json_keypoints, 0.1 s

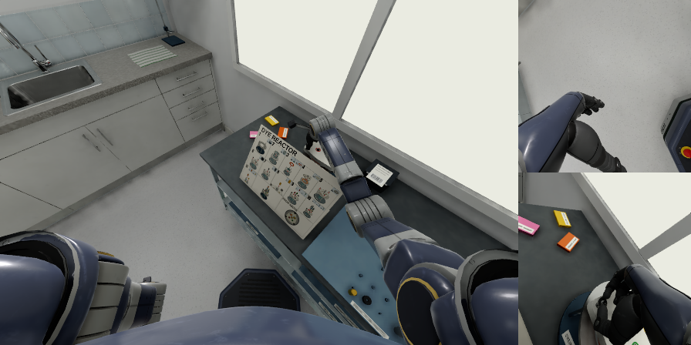R 679 -201 972, 0 0 -100, 96 -27 0, 5, tips 18 32 107, 19 59 108, 7 44 67, -10 41 60, -21 41 54. L 29 468 594, -38 -44 -81, -38 -72 57, 96, tips 15 12 123, 21 -106 124, 4 -106 125, -13 -107 122, -28 -104 102. Base. Camera 105 4 1570, 57 2 -82, 4 -100 0
{"right": {"points": [678.9, -201.7, 1092.2, 666.9, -198.1, 972.2, 690.6, -204.7, 972.1], "thumb": [17.9, 31.7, 107.5], "index": [18.8, 58.5, 108.1], "middle": [6.5, 44.3, 67.4], "ring": [-9.8, 41.4, 59.6], "little": [-21.2, 40.8, 54.2]}, "left": {"points": [74.9, 520.5, 691.4, 6.9, 425.5, 627.3, 51.1, 509.6, 560.7], "thumb": [15.1, 12.0, 123.1], "index": [21.1, -105.7, 124.2], "middle": [4.0, -106.2, 125.3], "ring": [-12.5, -106.9, 121.5], "little": [-28.1, -104.4, 102.2]}, "base": [0.0, 0.0, 0.000]}

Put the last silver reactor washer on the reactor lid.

{"right": {"points": [678.1, -201.1, 1081.5, 668.0, -198.1, 961.5, 687.8, -203.6, 961.4], "thumb": [17.7, 34.6, 105.6], "index": [19.3, 54.5, 105.9], "middle": [6.5, 44.3, 67.5], "ring": [-9.9, 41.8, 58.9], "little": [-20.8, 40.8, 53.9]}, "left": {"points": [75.0, 520.6, 691.3, 7.0, 425.6, 627.3, 51.2, 509.7, 560.6]}}
